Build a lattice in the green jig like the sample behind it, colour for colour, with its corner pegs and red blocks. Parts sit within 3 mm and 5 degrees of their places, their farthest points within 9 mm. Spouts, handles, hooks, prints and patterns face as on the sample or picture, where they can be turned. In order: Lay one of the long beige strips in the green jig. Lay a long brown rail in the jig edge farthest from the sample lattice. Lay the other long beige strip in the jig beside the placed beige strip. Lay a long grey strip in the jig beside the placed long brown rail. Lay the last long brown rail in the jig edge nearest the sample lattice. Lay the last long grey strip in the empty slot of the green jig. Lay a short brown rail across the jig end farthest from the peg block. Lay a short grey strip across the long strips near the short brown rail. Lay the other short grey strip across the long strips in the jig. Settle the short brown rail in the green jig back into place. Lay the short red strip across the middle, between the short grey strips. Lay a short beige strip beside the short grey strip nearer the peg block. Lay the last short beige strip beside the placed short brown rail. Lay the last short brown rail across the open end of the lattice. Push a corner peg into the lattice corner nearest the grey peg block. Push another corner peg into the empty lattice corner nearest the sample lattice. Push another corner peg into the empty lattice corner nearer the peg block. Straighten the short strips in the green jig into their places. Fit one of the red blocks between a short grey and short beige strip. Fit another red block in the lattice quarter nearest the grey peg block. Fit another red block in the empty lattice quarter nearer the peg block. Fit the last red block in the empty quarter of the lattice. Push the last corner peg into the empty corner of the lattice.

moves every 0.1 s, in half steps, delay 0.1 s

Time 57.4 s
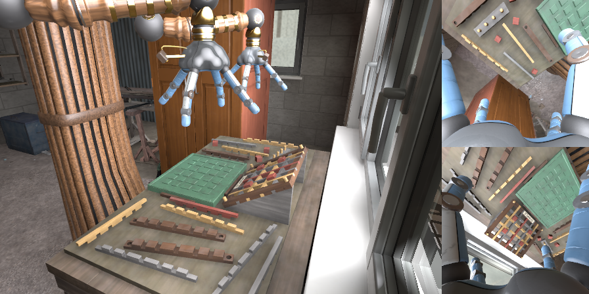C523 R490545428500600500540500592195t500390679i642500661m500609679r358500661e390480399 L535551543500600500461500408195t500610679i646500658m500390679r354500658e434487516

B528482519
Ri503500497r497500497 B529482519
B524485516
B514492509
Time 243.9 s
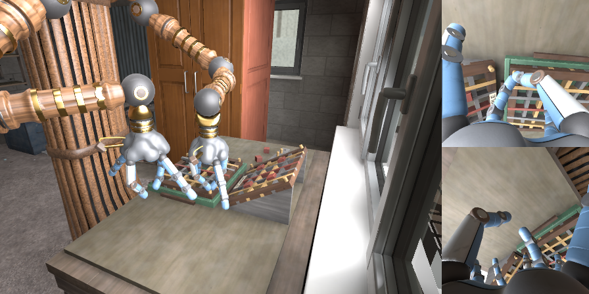C523 R447599413500600500545500589030t500476679i646500657m500525679r354500658e351529374 L489612437500600501409500459000t500505677i619500676m500492678r384500676e500530540

L501478510t500511501i517500490m500491500r478500487e511490506
L507466520t500511502i516500489m500489502r482500488e516484516
L519468545i512500490r487500490e520492538
L529478568e522500563
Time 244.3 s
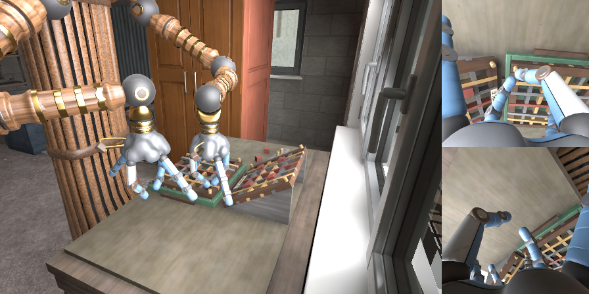C523 R448599412500600500545500589030t500476679i646500657m500525679r354500658e351529374 L491609439500600501409501458008t500515678i637500665m500487677r361500664e502528542

L540488584e524502580
L547496592e520504589
L550500596i501500499e516506591
L547500597e511504591
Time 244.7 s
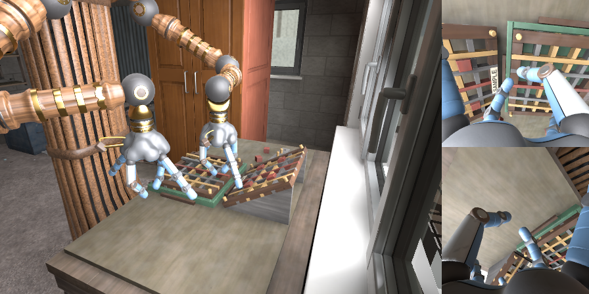C523 R447599413500600500545500589030t500476679i646500657m500525679r354500658e351529374 L499606456500600500409500458016t500518679i645500658m500482679r354500658e507529560

L547498597500498500500e510500590
L547500597e505496590
L547500597e503494586
L547498597e497492583
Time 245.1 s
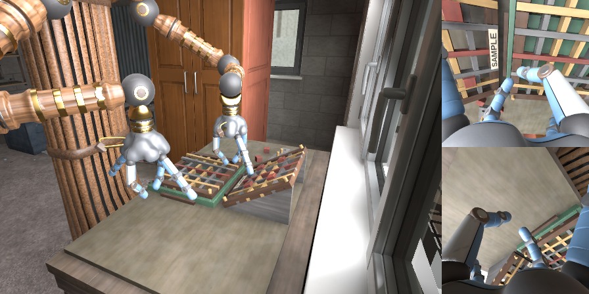C523 R447599412500600500545500589030t500476679i646500657m500525679r354500658e351529374 L511606480500600500409500458016t500518679i646500658m500482679r354500658e509529587

L547500597e496490582
L550500596e492488580
L549500598502498501500e489488578
L547498597e488486576
